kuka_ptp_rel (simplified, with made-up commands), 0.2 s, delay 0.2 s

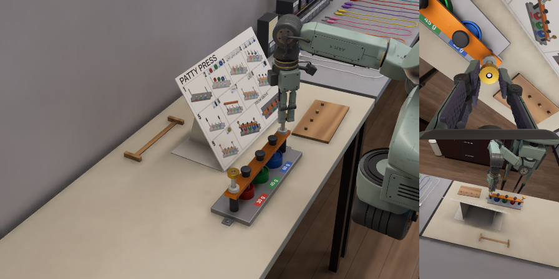R joints 95 112 -73 103 -65 100 150, 581 -281 1008, 0 -1 -100, 69 -72 1, 27. Torso joints 610. Base. Camera 109 853 1756, 44 -70 -56, -86 -51 -4

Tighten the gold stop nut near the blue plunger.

PTP_REL {A1 -0.11, A2 -0.08, A3 -0.11, A4 -0.24, A5 -0.40, A6 -0.02, A7 -0.71}
GRIP(22.9)
